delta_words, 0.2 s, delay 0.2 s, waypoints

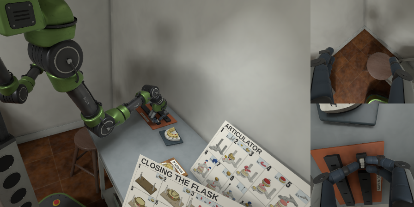R 88 824 1043, 0 100 0, -87 0 -49, 13, tips 0 -16 129, 12 15 131, -12 15 131. L -577 797 1398, 11 80 59, 95 9 -29, 126, tips 0 75 145, 12 -74 147, -12 -74 147. Base. Camera 849, 5 56 83, 100 -9 0

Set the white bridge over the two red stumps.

R left 1 down 4 close 1t500500500i500500500m500500500 L right 0 tipaway 0 B500500500
